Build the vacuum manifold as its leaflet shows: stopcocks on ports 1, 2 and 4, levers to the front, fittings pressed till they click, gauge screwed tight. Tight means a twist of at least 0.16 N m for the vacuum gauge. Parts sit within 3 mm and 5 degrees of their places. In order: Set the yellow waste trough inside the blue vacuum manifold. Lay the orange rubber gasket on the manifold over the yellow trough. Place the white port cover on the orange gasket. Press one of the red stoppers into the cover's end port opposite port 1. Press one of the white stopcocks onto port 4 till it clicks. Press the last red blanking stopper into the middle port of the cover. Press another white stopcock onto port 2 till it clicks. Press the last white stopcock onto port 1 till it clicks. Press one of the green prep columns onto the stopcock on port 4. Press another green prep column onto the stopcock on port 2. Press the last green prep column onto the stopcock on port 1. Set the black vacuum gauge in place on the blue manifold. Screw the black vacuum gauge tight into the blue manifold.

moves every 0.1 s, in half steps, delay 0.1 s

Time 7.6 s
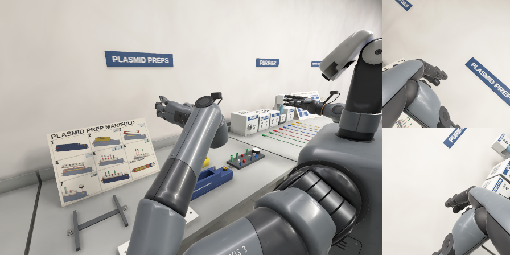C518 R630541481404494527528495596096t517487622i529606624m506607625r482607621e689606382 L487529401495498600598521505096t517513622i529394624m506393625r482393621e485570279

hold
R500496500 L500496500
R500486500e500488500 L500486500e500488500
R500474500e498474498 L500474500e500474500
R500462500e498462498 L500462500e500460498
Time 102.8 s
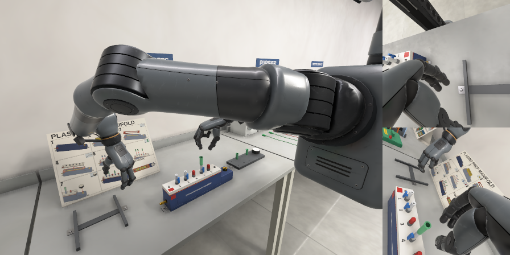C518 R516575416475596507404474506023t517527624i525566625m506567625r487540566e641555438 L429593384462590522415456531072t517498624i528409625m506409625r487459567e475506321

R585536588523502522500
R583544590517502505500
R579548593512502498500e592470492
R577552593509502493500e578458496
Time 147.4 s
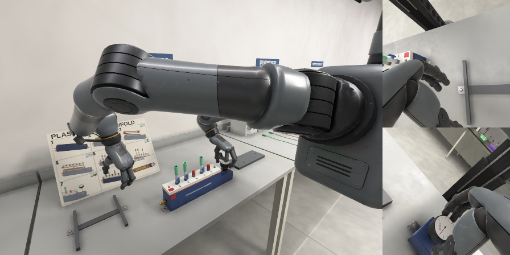C518 R536603429499600498579500439054t517512624i527582624m506582625r487541567e597530431 L429593384461590522416456531072t517498624i528409625m506409625r487459567e475506321

R502500500
hold
Rt500503500i500496500m500496500
R502500500500502500500t500505500i500495500m500495500
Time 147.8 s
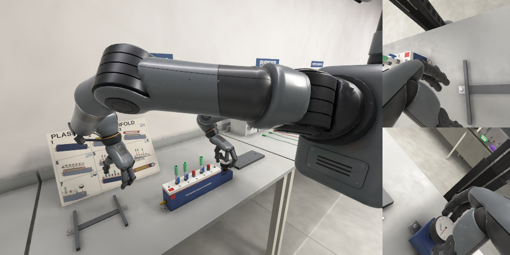C518 R537603429499600499579500438054t517512624i527582624m506582625r487541567e597530431 L429593384461590522416456531072t517498624i528409625m506409625r487459567e475506321

Ri500495500m500495500
R500500500500502500500t500504500i500495500m500495500
R500500500500504500500t500504500i500499500m500495500
Rt500504500i500501500m500499500
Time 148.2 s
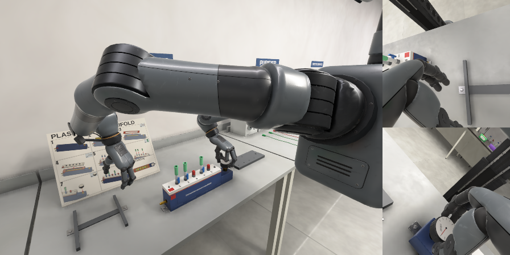C518 R537603429499600498578500437043t517517624i526577625m506576625r487541567e598530431 L429593384461590522416456531072t517498624i528409625m506409625r487459567e475506321

R500500502500510500500t500504500i500501500e504492503
R500500502502540500500t501500500i500499500m500498499e520494515
R500500500502572500500t501508499i500495500m500493499r500500499
R502500500500592502500t501515497i499490499m500489497r500500497e564502542
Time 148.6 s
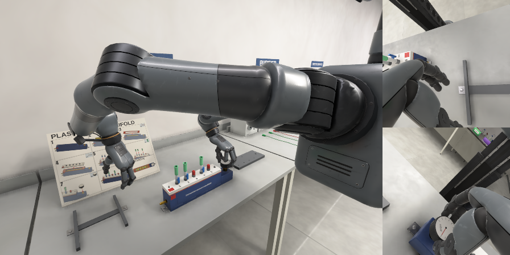C518 R537603429499600500563500422042t517519624i526578625m506576625r487541567e602529435 L429593384462590522415456531072t517498624i528409625m506409625r487459567e475506321

R504502501500602502500t501520495i499489498m500489497
R502502500500606500500r500500497e592494545
R502500500500608500500t502521495i499489498m500489497r500500497
R502500500500606502500t503521495e598478533
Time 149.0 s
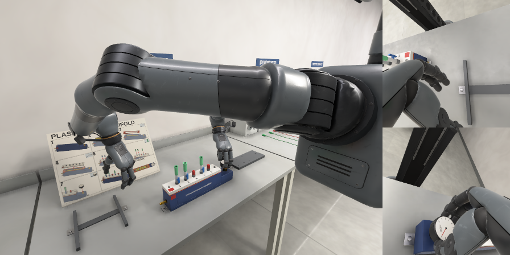C518 R537603429500600501492501400038t516520623i526576624m506574624r487541563e621528444 L429593384462590522416456531072t517498624i528409625m506409625r487459567e475506321

R502502500500604502500r500500497
R502502500500596502500r500500497e566456516
R502502500500588502500
R500502500500574502500r500501497
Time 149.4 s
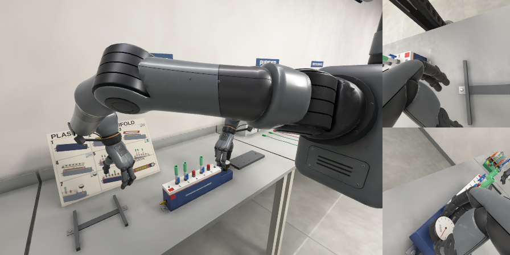C518 R537603429500600501427501432038t517521623i526576624m506574624r487541559e635519448 L429593384461590522416456531072t517498624i528409625m506409625r487459567e475506321

R500502500500562502500e518454501
R500502498500556500500e526502502
R500502498500554500500r500501499
R501502496500562502500
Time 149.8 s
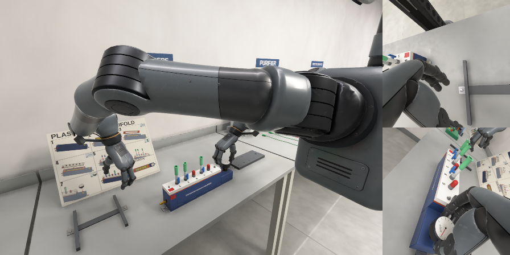C518 R538603429501600500404501472038t517520623i526575624m506573624r487542557e641517448 L429593384461590522416456531072t517498624i528409625m506409625r487459567e475506321

R501502496502578502500
R499502496502594502500
R498500498500602502500
R498500498500606502500e465572480
